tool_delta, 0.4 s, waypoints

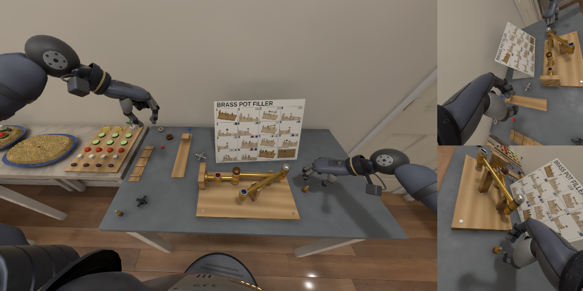R 379 524 289, 0 100 0, -83 0 57, 29, tips 15 25 124, 24 68 125, 6 69 125, -10 40 66, -21 39 60. L -231 289 373, 0 100 0, -81 0 -58, 22, tips 15 -28 125, 23 -65 126, 6 -65 125, -10 -40 66, -21 -39 59. Base. Camera 611, 0 73 68, 100 0 0

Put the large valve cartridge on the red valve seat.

R500500560500500500501t500500500i500500500m500500500r500500501l501500500 Lt500499500i500500500m500500500r500500500l500500499 B500500500
